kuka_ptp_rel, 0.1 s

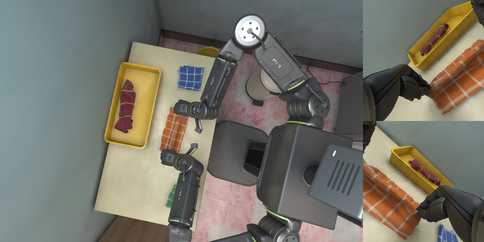R joints 105 36 -126 124 44 -65 105, 476 -109 77, 0 0 -100, 100 1 0, 0, tips 12 33 105, 18 41 105, 4 42 106, -11 38 102, -23 40 92. L joints 106 30 -126 122 46 -66 109, 475 80 77, 0 0 -100, -100 0 0, 0, tips 13 -37 105, 19 -44 106, 6 -42 105, -10 -38 102, -23 -40 92. Torso joints 664. Base. Camera 443 -5 995, 2 -7 -100, -96 -27 0

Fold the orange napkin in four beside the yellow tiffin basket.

R: PTP_REL {A1 0.50, A2 0.52, A3 0.20, A4 1.79, A5 -0.20, A6 -1.14, A7 0.67}
L: PTP_REL {A1 0.26, A2 0.28, A3 0.24, A4 1.63, A5 -0.68, A6 -1.15, A7 1.08}
